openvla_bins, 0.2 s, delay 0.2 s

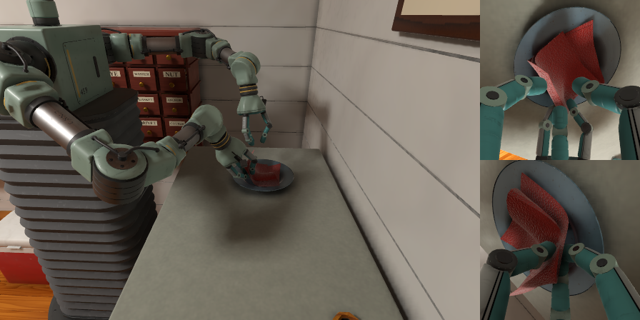R 24 40 884, 48 60 64, -87 37 32, 0, tips 0 -13 147, 5 2 147, -5 4 147. L 52 -68 935, 14 96 23, 99 -12 -9, 32, tips 0 23 147, 21 -12 146, -21 -12 146. Camera 500, 1 -88 -47

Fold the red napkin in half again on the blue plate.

128 128 128 128 128 128 67 128 128 128 128 128 128 128 128 128 138 138 130 128 124 138 33 128 126 128 126 130 128 130 129 128
